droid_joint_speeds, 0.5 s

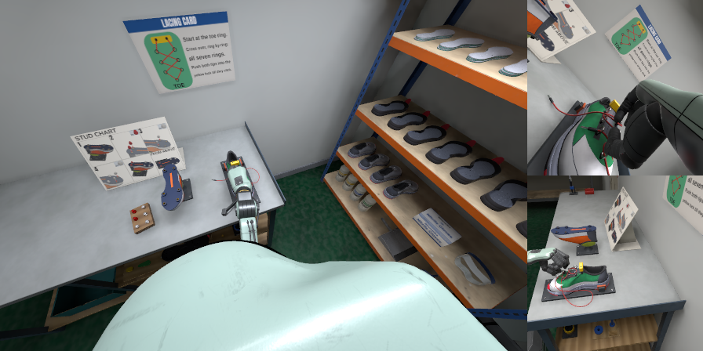R joints 22 -9 118 8 -36 -22, 592 -172 114, 53 -31 -79, 82 -4 57, 3, tips 23 41 129, 24 73 131, 8 52 89, -13 48 80. Torso joints 712. Base. Camera 94 -35 822, 51 -28 -81, -48 -88 0

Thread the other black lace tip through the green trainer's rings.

[-0.21, 0.02, 0.04, -0.58, -0.17, 0.41, 0.97, 0.000, 0.000, 0.000, 0.000, 0.000, 0.000, 0.000, 0.000, 0.000, 0.000, 0.000, 0.000, 0.000, 0.000, 0.000, 0.000]
